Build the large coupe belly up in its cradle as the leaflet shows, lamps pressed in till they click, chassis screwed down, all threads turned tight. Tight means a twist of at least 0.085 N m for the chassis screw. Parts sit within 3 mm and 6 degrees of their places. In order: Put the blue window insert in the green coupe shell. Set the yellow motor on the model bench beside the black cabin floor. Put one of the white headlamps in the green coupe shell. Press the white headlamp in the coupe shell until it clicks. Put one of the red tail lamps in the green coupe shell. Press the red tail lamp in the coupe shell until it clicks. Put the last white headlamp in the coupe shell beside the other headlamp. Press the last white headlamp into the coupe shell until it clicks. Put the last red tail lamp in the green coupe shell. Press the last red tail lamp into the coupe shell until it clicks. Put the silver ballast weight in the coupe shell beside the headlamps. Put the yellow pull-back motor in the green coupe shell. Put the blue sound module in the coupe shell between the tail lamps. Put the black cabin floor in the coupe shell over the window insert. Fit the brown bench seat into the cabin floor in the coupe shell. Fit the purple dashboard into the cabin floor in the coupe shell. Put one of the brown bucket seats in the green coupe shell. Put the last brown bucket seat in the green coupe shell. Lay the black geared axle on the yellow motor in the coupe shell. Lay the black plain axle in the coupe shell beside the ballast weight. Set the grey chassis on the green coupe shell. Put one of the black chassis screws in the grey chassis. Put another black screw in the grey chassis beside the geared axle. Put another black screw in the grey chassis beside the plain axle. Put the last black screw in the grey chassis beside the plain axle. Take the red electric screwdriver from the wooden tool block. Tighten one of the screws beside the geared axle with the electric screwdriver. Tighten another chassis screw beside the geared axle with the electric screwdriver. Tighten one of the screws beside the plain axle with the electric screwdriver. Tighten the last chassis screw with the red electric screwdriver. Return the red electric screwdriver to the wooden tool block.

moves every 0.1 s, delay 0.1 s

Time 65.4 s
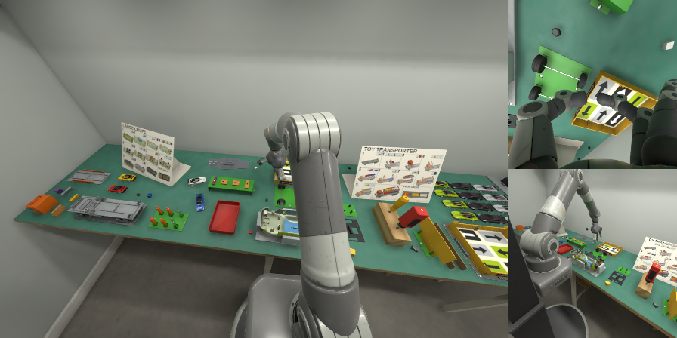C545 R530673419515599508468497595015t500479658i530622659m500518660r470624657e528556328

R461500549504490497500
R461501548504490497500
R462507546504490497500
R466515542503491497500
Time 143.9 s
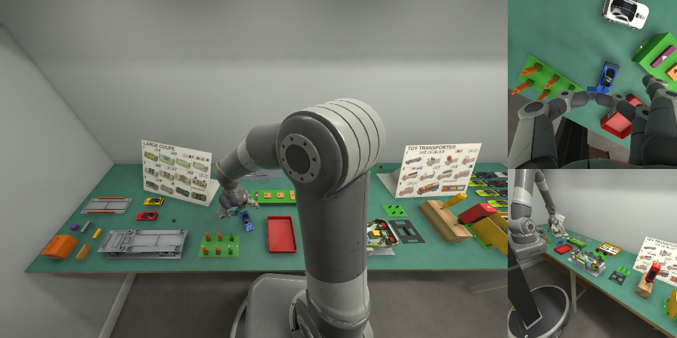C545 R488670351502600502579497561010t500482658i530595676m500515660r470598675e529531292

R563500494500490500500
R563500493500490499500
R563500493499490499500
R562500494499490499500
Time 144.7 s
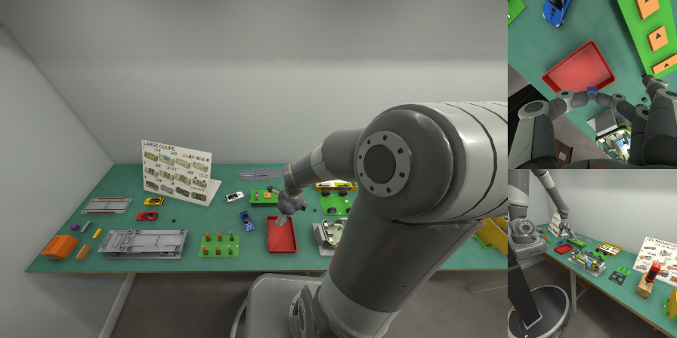C545 R544670345501600503556497583010t500482658i530595676m500515660r470598675e545526279

R563499494500490499500
R563500494500490499500
R563500494499489499500
R563500494499489499500
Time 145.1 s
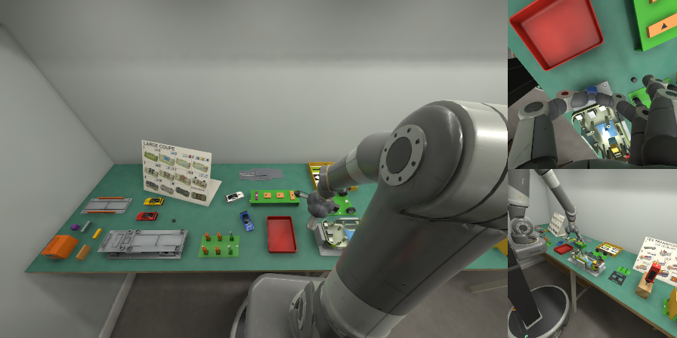C545 R572670343500600503542497591010t500482658i530595676m500515660r470598675e551527280

R562500494500490499500
R562500494500490499500
R563500493500490499500
R563500493500490499500
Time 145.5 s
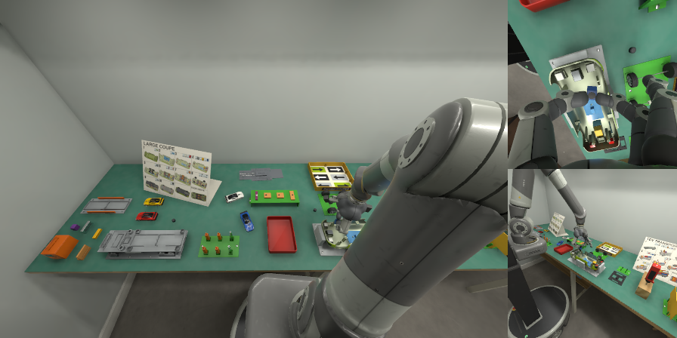C545 R600670340500600503527497596010t500482658i530595676m500515660r470598675e561529285

R563500494500490499500
R563500494500490499500
R562501494500490499500
R560504494500490499500
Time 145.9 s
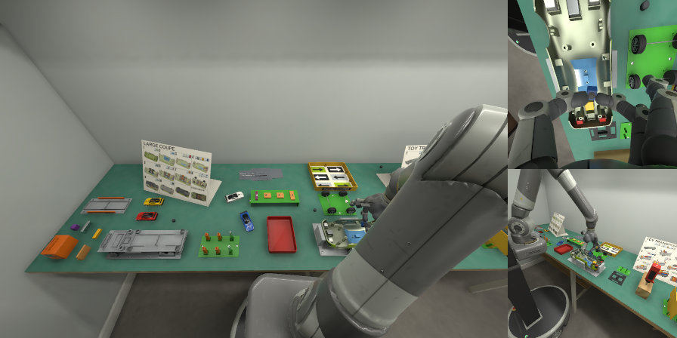C545 R628670337500600503511497599010t500482658i530595676m500515660r470598675e575535289

R550511495500492499500
R536517496500494499500
R520517498e520511503
R507513500501499499500
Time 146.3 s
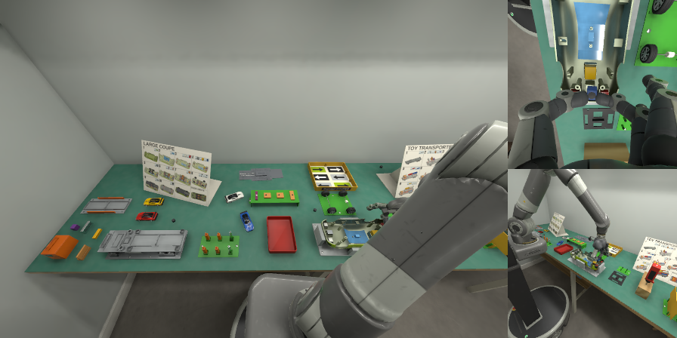C545 R648676335499600502500498600010t500482658i530595676m500515660r470598675e587542292

R501507500
hold
hold
hold
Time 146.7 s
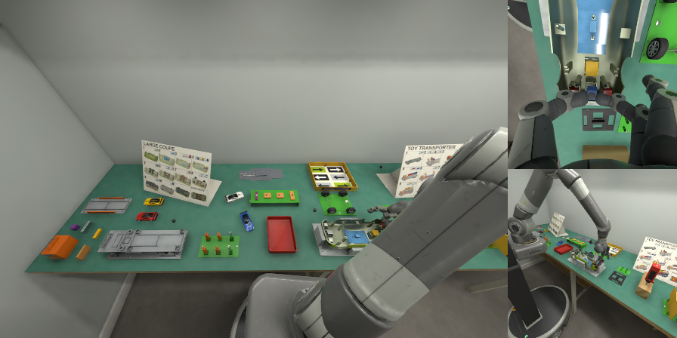C545 R649679335500600503499497600010t500482658i530595676m500515660r470598675e589543292

hold
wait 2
R500503500499500500500
R501506499499499499500
R501507499499499499500
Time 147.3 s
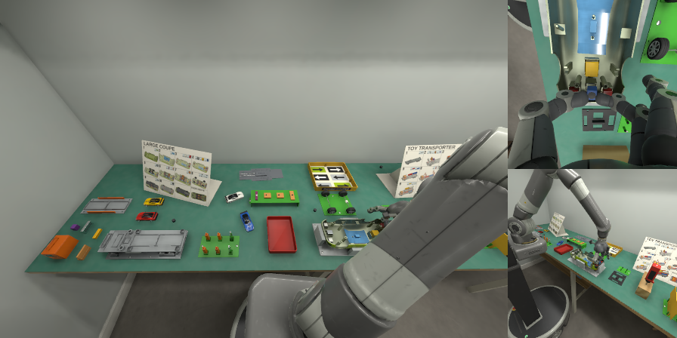C545 R649680335500600502498498600010t500482658i530595676m500515660r470598675e589543293

R500506499
R500505500
R500504500
hold
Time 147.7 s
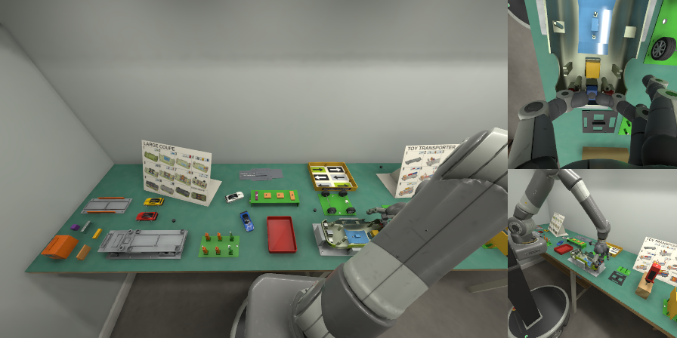C545 R649682335501600502498498600010t500482658i530595676m500515660r470598675e590544294

hold
hold
Rt500505497m500492496r500499500
Rt500502499m500497499
Rt500499500m500501500r500501500
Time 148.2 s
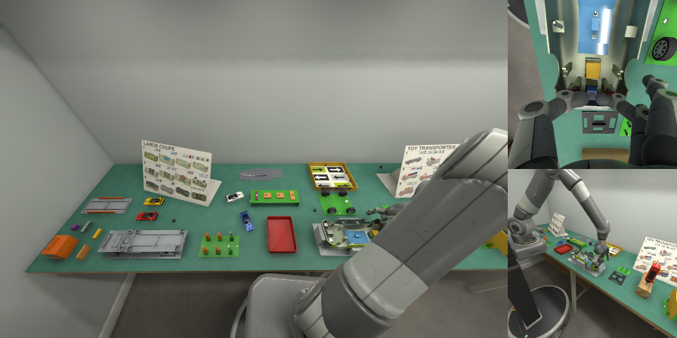C545 R649682335501600502498498600010t500482658i530595676m500515660r470597676e590544294

Rt500498500m500502500r500501500
Rt500497500m500503500
Rt500498500i500511494r500509494
Ri500520489r500515491
